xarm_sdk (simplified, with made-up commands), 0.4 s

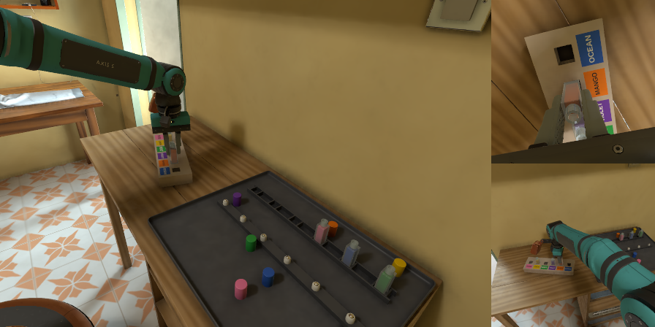R 666 109 852, 0 0 -100, -91 41 0, 21. Camera 289 -605 1278, 60 61 -51, 73 -68 5
arm.set_servo_cartesian([666.1, 109.3, 851.7, 179.8, 0.0, -113.9])
arm.set_gripper_position(164)

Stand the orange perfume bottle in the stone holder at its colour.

arm.set_servo_cartesian([666.3, 109.6, 831.0, 179.8, 0.0, -113.9])
arm.set_gripper_position(127)
